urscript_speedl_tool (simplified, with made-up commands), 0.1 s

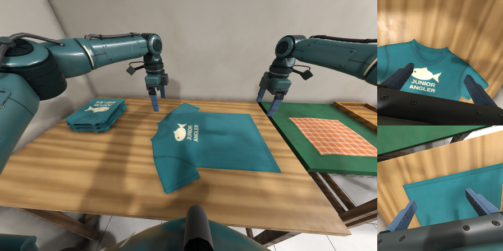R 316 265 459, 0 100 0, -7 0 -100, 105. L -125 262 491, 1 100 0, 7 0 100, 109. Base. Head 3 39. Camera 1181, 0 63 78, 100 0 0

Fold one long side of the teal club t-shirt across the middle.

right: speedl(in_tool([0.003, -0.038, 0.072, 0.00, 0.00, 0.00]), a=5)
right: rq_move(37)
left: speedl(in_tool([0.001, 0.047, 0.079, 0.00, 0.00, 0.00]), a=5)
left: rq_move(37)
set_base([0.000, 0.000, 0.00])
set_head([0.00, 0.00])
